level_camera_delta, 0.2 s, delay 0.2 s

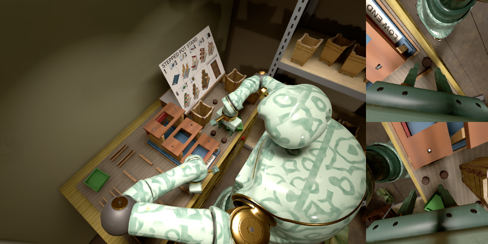R 185 817 517, 1 100 1, -68 0 73, 55. L 23 864 259, 0 100 0, 3 0 -100, 40. Base. Camera 1739, -2 82 57, 100 3 0

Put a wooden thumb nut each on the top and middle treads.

R509546499498471501500 L501501500500500500500 B500500500
